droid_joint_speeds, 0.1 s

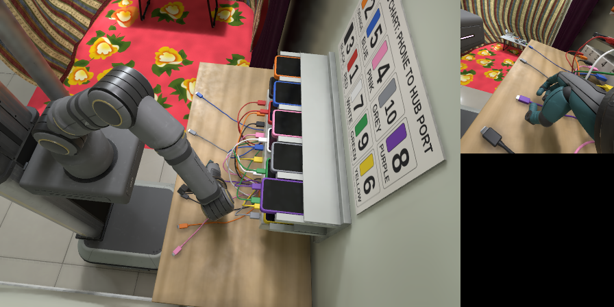R joints 4 41 -16 106 -131 -73 62, 374 8 27, -40 13 -91, 25 97 3, 11, tips 14 23 90, 15 56 91, 5 37 62. Torso joints 528. Base. Camera 459 -325 832, -1 46 -89, 99 10 4

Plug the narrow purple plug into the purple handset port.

[-0.11, -0.01, 0.06, 0.18, -0.06, 0.12, -0.16, 0.86, 0.000, 0.000, 0.000, 0.000, 0.000, 0.000, 0.000, 0.000, 0.000, 0.000, 0.000, 0.000, 0.00]
